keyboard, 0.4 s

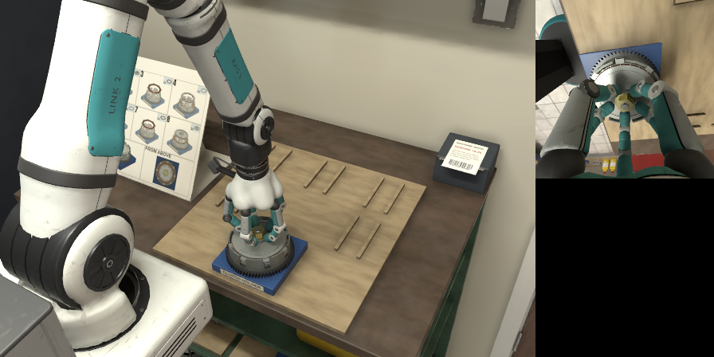R -60 749 771, 0 100 0, 100 0 -4, 34, tips 0 -25 147, 24 -7 147, 15 20 147, -14 20 147, -24 -8 147. Base. Camera 845, -3 63 78, 100 5 0

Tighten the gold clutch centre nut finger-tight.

> q1 x9 thumb 0 6 0 index -6 1 0 middle -3 -6 0 ring 3 -5 0 little 5 2 0
